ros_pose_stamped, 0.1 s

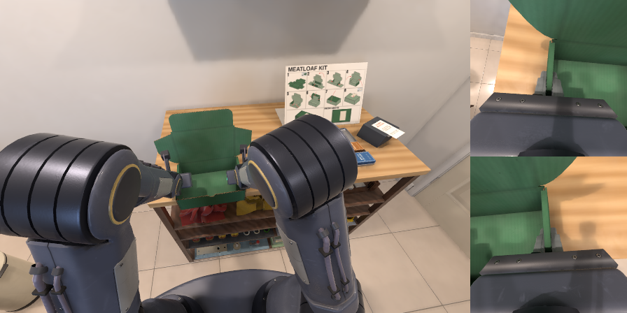R 488 -91 29, 59 1 -81, 3 -100 0, 9. L 488 139 40, 60 2 -80, 4 -100 0, 9. Base. Head -8 47. Camera 49 -10 624, 67 -10 -73, -14 -99 0
right_pose: {position: {x: 0.4878, y: -0.0907, z: 0.0290}, orientation: {x: -0.951, y: -0.015, z: -0.307, w: 0.003}}
right_gripper: {position: 0.0089}
left_pose: {position: {x: 0.4877, y: 0.1394, z: 0.0404}, orientation: {x: -0.948, y: -0.018, z: -0.318, w: 0.005}}
left_gripper: {position: 0.0086}
base: {forward: 0.0000, left: 0.0000, turn_left: 0.000}
head: {pan: -0.140, tilt: 0.821}

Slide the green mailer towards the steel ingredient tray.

right_pose: {position: {x: 0.4886, y: -0.0905, z: 0.0238}, orientation: {x: -0.947, y: -0.015, z: -0.321, w: 0.003}}
right_gripper: {position: 0.0084}
left_pose: {position: {x: 0.4874, y: 0.1377, z: 0.0253}, orientation: {x: -0.948, y: -0.020, z: -0.318, w: 0.005}}
left_gripper: {position: 0.0083}
base: {forward: -0.0001, left: -0.0001, turn_left: 0.000}
